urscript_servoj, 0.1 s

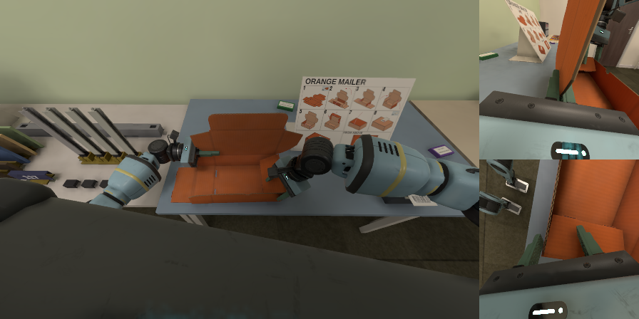R joints 97 35 -96 110 78 -63 -53, 422 -65 829, -2 31 -95, 79 59 17, 64. L joints 42 32 -24 78 128 -67 -103, 514 164 865, 18 -98 0, -97 -18 -15, 3. Torso joints 438. Base. Head 10 55. Camera 167 13 1338, 57 10 -82, 18 -98 0
servoj([1.6863, 0.6051, -1.6743, 1.9121, 1.3587, -1.1032, -0.9283]) # right
rq_move(107) # right
servoj([0.7403, 0.5625, -0.4157, 1.3630, 2.2386, -1.1630, -1.7960]) # left
rq_move(249) # left
set_torso([0.438])
set_base([0.000, 0.000, 0.0000])
set_head([0.1797, 0.9589])

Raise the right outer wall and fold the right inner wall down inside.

servoj([1.7132, 0.5189, -1.7047, 1.8168, 1.4344, -1.2320, -0.9431]) # right
rq_move(79) # right
servoj([0.7450, 0.5596, -0.4172, 1.3588, 2.2437, -1.1754, -1.7979]) # left
rq_move(255) # left
set_base([0.000, 0.000, -0.0003])
